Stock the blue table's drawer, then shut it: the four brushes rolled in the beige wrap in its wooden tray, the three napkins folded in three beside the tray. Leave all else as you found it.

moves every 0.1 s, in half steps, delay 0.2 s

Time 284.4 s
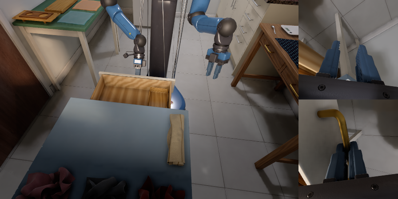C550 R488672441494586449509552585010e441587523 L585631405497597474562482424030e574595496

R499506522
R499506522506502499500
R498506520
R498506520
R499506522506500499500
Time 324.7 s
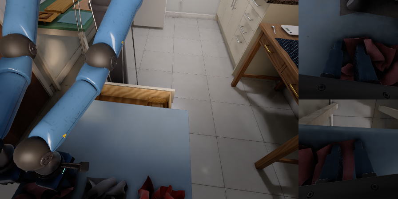C550 R406647290500600500488500599023e396573367 L439647286500600500480499402023e466575360

R500508500500500500494 L500506500502500498496
L500508500
hold
hold
R500510500 L500508502502500500500
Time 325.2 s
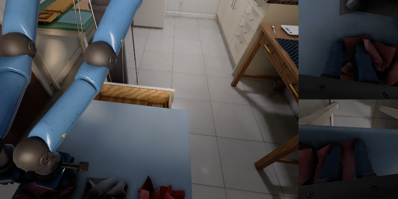C550 R406647290500600500488500599023e396572367 L439647286500600499480499402019e465573360

hold
R500508502500500500496 L502510502502500500494
hold
R500508500502500500496 L502508504502500500497
R500510500
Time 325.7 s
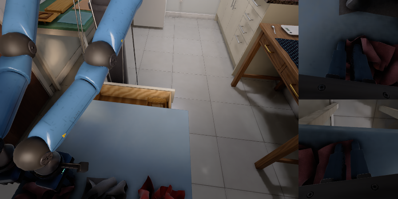C550 R406647290500600499488501599014e396573368 L438647286500600499481499402013e465573360

R500510500500500500497 L500510504502500498497
R500508502
R498508502500500500497 L500510504502500500497
hold
R500508502502500500507 L502510504504500498507
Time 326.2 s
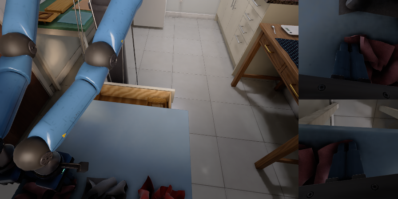C550 R407647290500600499488501599000e396573367 L438647286500600499481499402000e465574360

hold
hold
hold
R498508500500500502497
L502508502500500500497
